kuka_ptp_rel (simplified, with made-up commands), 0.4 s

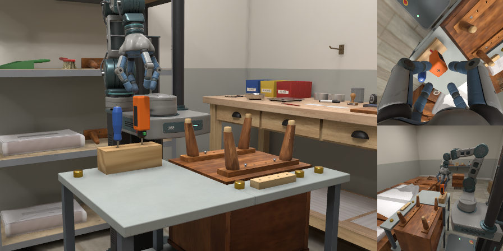R joints 95 -79 -19 123 -8 64 -9, 326 -218 260, 21 0 -98, 98 1 21, 60, tips 0 -40 157, 39 0 157, 0 39 158, -39 0 158. Torso joints 579. Base. Camera 1450 -780 321, -82 55 -15, 55 83 0

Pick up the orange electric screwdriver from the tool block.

PTP_REL {A1 -0.01, A2 0.09, A3 2.03, A4 7.84, A5 1.26, A6 -9.97, A7 -1.26}
